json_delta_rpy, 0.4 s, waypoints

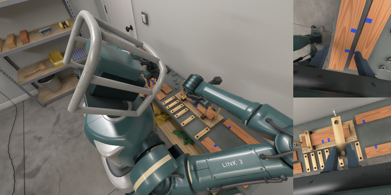R 401 -76 209, 49 -1 -87, -3 -100 0, 21. L 359 308 74, 0 0 -100, 100 1 0, 63. Base. Camera 6 -294 750, 27 59 -76, 84 -53 -11

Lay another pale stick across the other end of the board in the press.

{"right": {"position": {"x": 57.3, "y": 1.2, "z": -16.2}, "rotation": {"roll": 0.1, "pitch": -0.7, "yaw": 1.5}, "grip": 0.00}, "left": {"position": {"x": 0.3, "y": 0.1, "z": 0.1}}}
